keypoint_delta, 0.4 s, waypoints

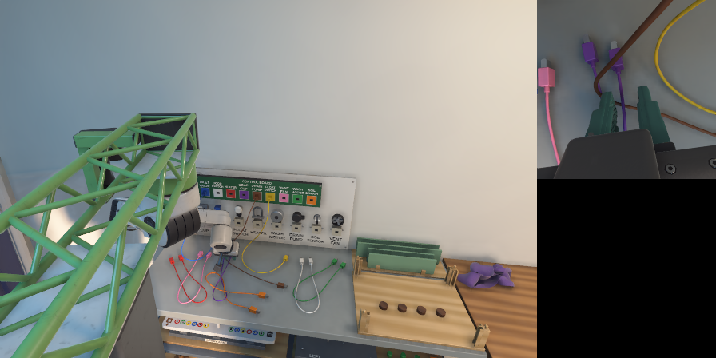R -162 873 1130, 5 81 58, 100 1 -10, 25. Base. Camera 930, 0 42 91, 100 0 0

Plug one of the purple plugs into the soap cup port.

R504513512500489513500488514 B500500500
